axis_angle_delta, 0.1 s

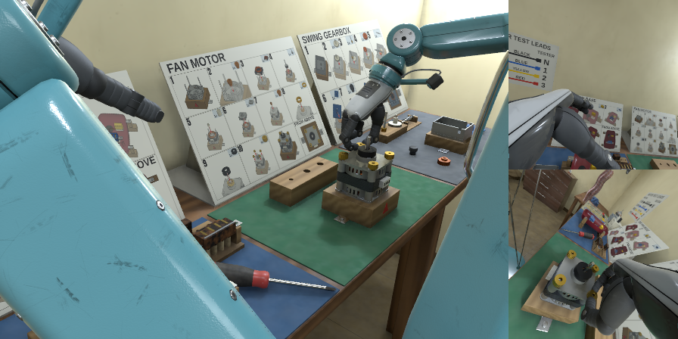R 463 -258 106, 0 -1 -100, 26 96 0, 4, tips 18 33 106, 18 60 108, 6 44 67. L 357 352 372, 32 -80 -50, -95 -30 -13, 96, tips 15 12 123, 21 -106 124, 4 -106 125. Base. Camera 6 528 484, 62 -65 -43, -72 -69 2

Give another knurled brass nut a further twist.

right position: 0.0 -0.1 0.0; rotation: 0.00 0.00 -1.00 16.3; gripper: 0.0; thumb: 0.2 1.8 -1.0; index: 0.4 -1.8 -1.2; middle: 0.0 0.0 -0.3
left position: 0.0 0.0 0.0
base: 0.0 0.0 0.0
